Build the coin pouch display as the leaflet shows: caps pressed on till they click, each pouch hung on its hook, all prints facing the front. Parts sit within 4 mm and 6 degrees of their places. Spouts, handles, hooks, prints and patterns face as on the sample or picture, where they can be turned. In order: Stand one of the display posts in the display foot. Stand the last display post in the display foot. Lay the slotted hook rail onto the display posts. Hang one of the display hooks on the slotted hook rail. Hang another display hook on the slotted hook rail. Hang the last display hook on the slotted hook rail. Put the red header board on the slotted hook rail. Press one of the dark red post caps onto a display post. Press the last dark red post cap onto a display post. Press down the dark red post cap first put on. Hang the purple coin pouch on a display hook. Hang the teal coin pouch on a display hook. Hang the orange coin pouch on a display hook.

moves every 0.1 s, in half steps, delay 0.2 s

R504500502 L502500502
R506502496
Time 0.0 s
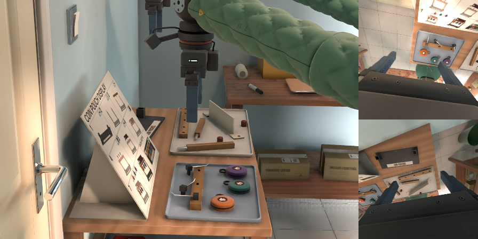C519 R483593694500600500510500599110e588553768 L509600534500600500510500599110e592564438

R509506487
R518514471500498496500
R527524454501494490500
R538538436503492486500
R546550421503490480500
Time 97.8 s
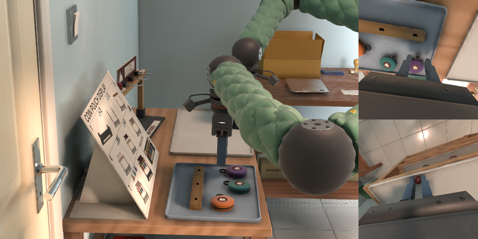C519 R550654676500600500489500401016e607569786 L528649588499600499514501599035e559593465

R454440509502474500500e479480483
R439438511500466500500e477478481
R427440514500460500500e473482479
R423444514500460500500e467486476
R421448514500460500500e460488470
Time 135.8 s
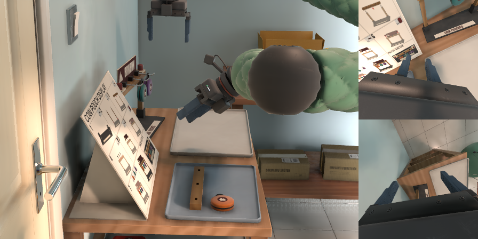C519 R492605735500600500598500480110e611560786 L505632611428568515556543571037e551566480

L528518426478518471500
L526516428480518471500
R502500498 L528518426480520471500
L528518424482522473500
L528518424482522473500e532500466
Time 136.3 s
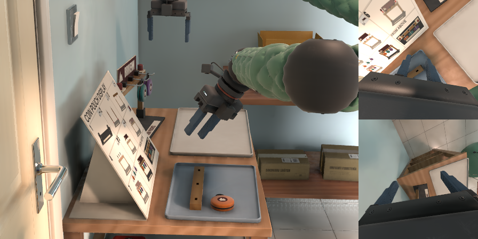C519 R492605735500600500598500481110e611559786 L512636593450586511576538552037e563561465

L526516426484522473500
L526516426484522471500
L528520426486522471500
L528520426488524471500
L526520428488524471500e517514481
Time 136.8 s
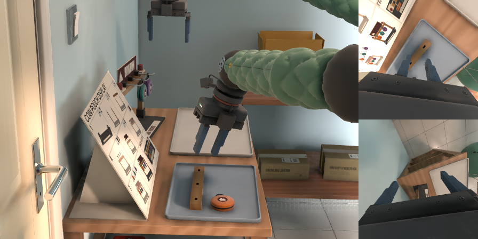C519 R492605735500600500598500480110e611560786 L518641574474596506592523531037e574562453

L524520429490524470500e513512487
L522522435493520474500
L521524441495516478500
L516522459495510486500
L510522471498506494500
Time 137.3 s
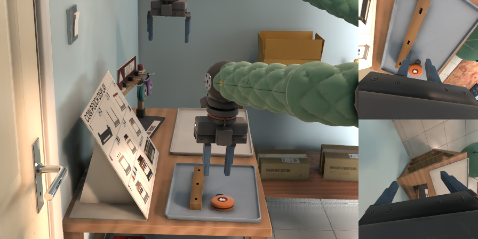C519 R492605735500600500598500481110e611560786 L524646557498600502599502511037e583565445

L505514488
hold
hold
hold
hold
hold
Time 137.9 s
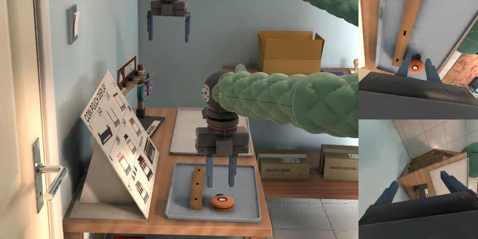C519 R492605735500600500598500481110e611560786 L525649553500600501600500509037e584567443

hold
L500500500
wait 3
L502506500
L502514500
L502526500
L502534500e471510522
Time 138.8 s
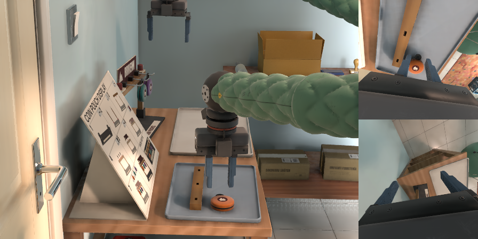C519 R492605735500600500598500481110e611560786 L524650554500600501600500509037e584567443

L502534498
L502524498
hold
L502504500
L502500500
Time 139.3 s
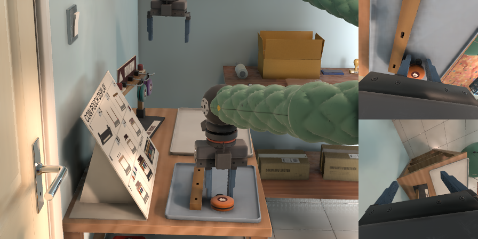C519 R492605735500600500598500481110e611560786 L524657553500600501600500509037e583569444

L502500500498500500477
hold
L502500500500500500500
hold
L502500498500500500496
hold
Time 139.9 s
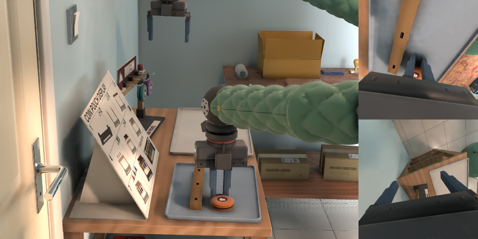C519 R492605735500600500598500481110e611560786 L524657554500600500600500509017e582569444

L502500500500500500495
hold
hold
hold
L502490500
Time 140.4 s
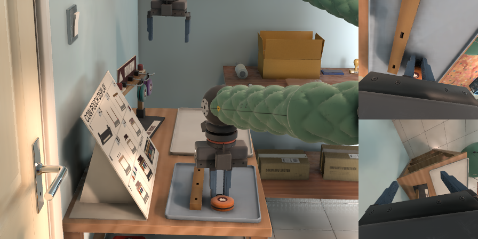C519 R492605735500600500598500481110e611560786 L524657554500600500600500509017e582569444

L502480500
L498466508502496504500
L493456520502492508500
L486456535503486516500
L480460545505482524500e468482528
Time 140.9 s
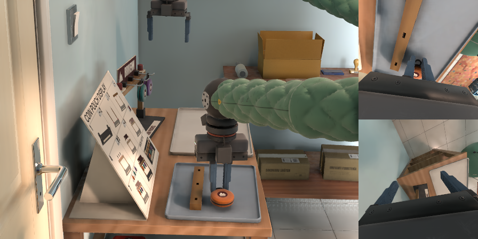C519 R492605735500600500598500481110e611560786 L524651555498600501599502511017e583567444

L477466551508478528500e464484532
L475468555510478528500e458488538
L473472560512478527500e456492539
L475472557514478527500
L475474557514478527500
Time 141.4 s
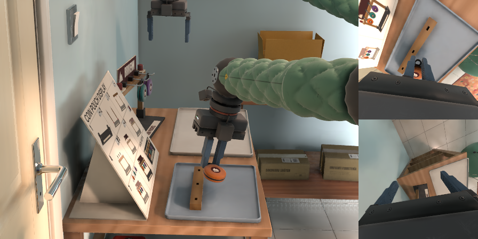C519 R492605735500600500598500481110e611560786 L517642569475597505593522531017e577562450

L473474558516478527500
L473474562516478529500
L475476559518480527500
L475476559518480527500e451508549
L473478560520480527500e451510549
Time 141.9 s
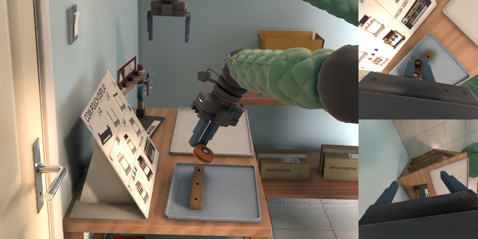C519 R492605735500600500598500481110e611560786 L510635585451587510577538552017e569562458

L473478560520482527500
L473478560522482527500
L473476560524482527500
L473478558524484527500
L473478560524486527500e453530557
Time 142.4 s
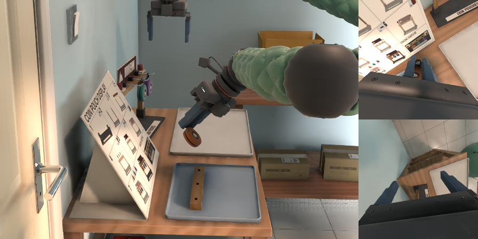C519 R492605735500600500598500481110e611560786 L503629600431570515557542571017e558564469

L473480560523486525500
L475478559525486525500
L473478560526488527500
L473480558526488527500e459546556
L473480560528490527500e461548560
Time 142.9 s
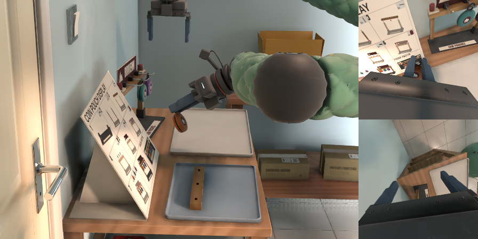C519 R492605735500600500598500481110e611560786 L496624616415550518539535585017e548571482

L473480560530490526500e463550560
L473482558527492525500e465552562
L473480558527494525500e469554560
Re473506485 L473480558530496526500e471558562
Re473510485 L471486556530496526500e473562560
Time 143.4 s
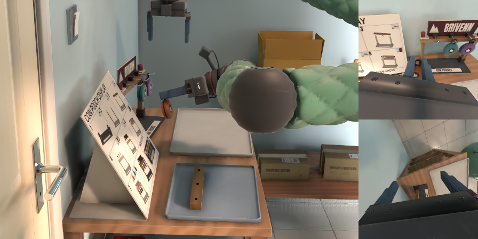C519 R492605735499600500598501481110e611559786 L488618632405525520525520595017e540580497

Re471502486 L469480556527498525500e475554561
L471494550523498521500e479554561
L468494542519498517500e485546549
L472498530513500511500e488532541
L477502517
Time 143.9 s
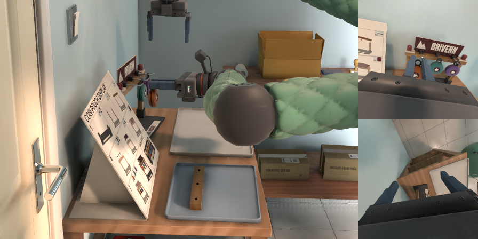C519 R492605735500600500598500481110e611560786 L480616646402502520520502598017e535591510

hold
L496498500
hold
hold
hold
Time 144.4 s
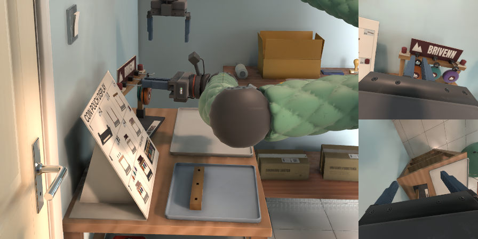C519 R492605735500600500598500481110e611560786 L476616648402499521521500598017e535593513

L496500500500500502500
L490500501
L484504501498500502500
L482506501
L480506501500500502500
L482504503e495510520
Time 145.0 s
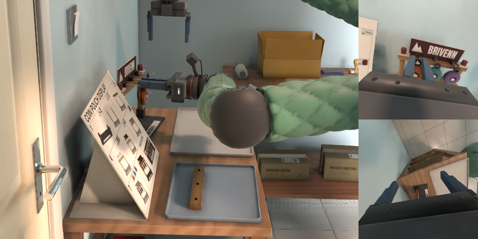C519 R492605735500600500598500480110e611560786 L474617649402499521521502598017e534593513

L486506503e495510520
L492508500
hold
L502502498
hold
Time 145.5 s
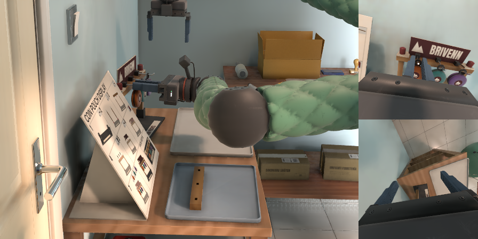C519 R492605735500600500598500481110e611560786 L470619650402498521521501598017e534594514

hold
hold
L502500498500500500520
hold
hold
hold
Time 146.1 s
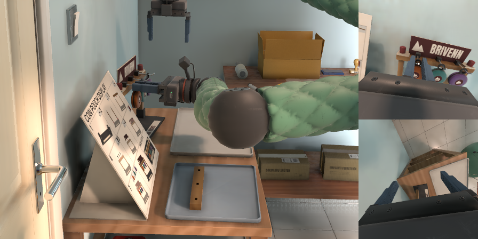C519 R492605735500600500598500481110e611560786 L470619650402498521521501598018e534594514

hold
hold
L510500497
L518500495
L524500495
L528498492
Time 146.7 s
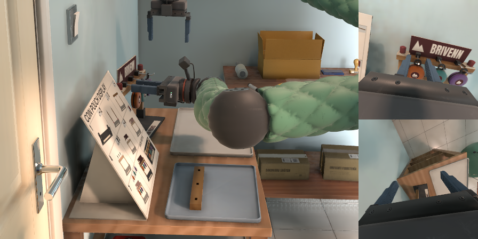C519 R492605735500600500598500481110e611560786 L471619649402498521521501598037e534594514

L538498492e500512504
L545496489500500500540e500506504
L557492487500500500540e502508496
L569490484500500500540e502510498
L571486486500500500540e502510498
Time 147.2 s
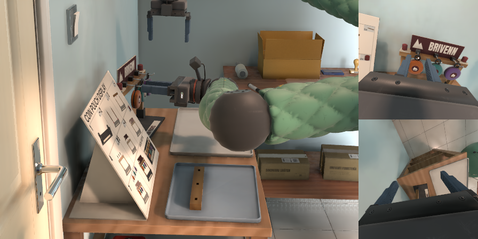C519 R492605735500600500598500481110e611560786 L479619648402498521521501598049e535594512

L563488488500500500532e502514498
L547490489e502514502
L532496492e500512504
L516496495
hold
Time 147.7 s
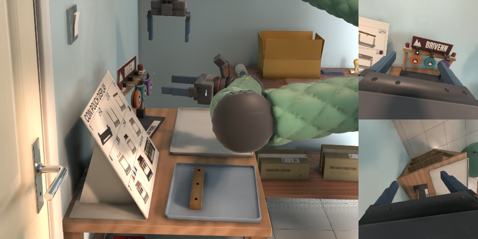C519 R492605735500600500598500481110e611560786 L494616644402498521521501598110e535594510

L502498498
hold
hold
hold
hold
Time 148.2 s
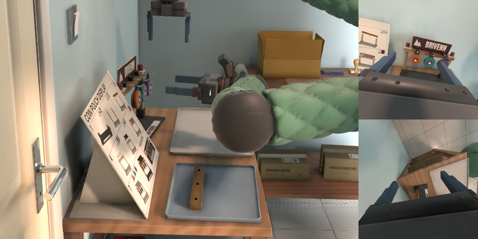C519 R492605735500600500598500481110e611560786 L495616644402498521521501598110e536594510

hold
hold
hold
hold
hold
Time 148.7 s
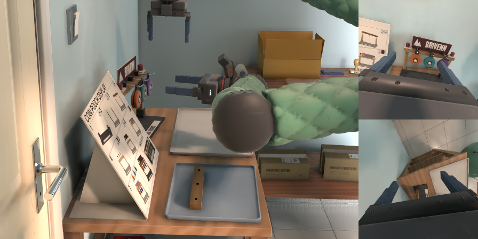C519 R492605735500600500598500481110e611560786 L495616644402498521521501598110e536594510

done
